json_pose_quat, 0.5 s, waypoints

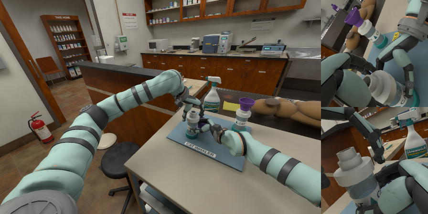R 590 219 61, -16 91 -38, 98 20 7, 40, tips 13 11 105, 18 64 105, 4 63 104. L 585 224 114, 0 1 -100, -79 61 1, 69, tips 13 2 104, 18 -80 105, 4 -80 105. Base. Camera 135 55 450, 69 52 -51, 57 -82 -7
{"right": {"position": [0.590, 0.219, 0.061], "rotation": [0.413, -0.512, -0.653, -0.374], "gripper": 0.040, "thumb": [0.013, 0.011, 0.105], "index": [0.018, 0.064, 0.105], "middle": [0.004, 0.063, 0.104]}, "left": {"position": [0.585, 0.224, 0.114], "rotation": [0.003, -0.440, 0.898, 0.005], "gripper": 0.069, "thumb": [0.013, 0.002, 0.104], "index": [0.018, -0.080, 0.105], "middle": [0.004, -0.080, 0.105]}, "base": [0.000, 0.000, 0.000]}

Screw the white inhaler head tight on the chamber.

{"right": {"position": [0.590, 0.219, 0.059], "rotation": [0.414, -0.512, -0.653, -0.374], "gripper": 0.025, "thumb": [0.013, 0.037, 0.099], "index": [0.017, 0.048, 0.102], "middle": [0.004, 0.056, 0.103]}, "left": {"position": [0.585, 0.223, 0.114], "rotation": [0.000, -0.843, 0.538, 0.001], "thumb": [0.012, 0.002, 0.104]}, "base": [0.000, 0.000, 0.001]}
